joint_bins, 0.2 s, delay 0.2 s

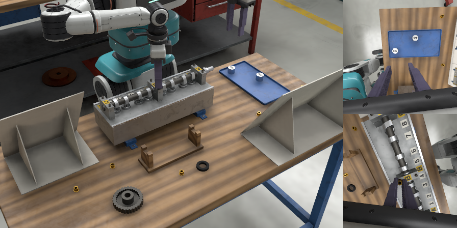R joints 108 48 -100 124 -78 86 -159, 360 -174 172, 0 0 -100, -81 59 0, 12. L joints 102 63 -80 131 109 -102 -19, 319 240 226, 0 0 -100, 100 1 0, 50. Torso joints 374. Base. Camera 1321 -900 995, -61 49 -62, 63 78 0

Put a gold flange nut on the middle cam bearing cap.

133 128 122 129 129 124 206 0 127 128 128 129 127 129 128 99 129 128 128 128
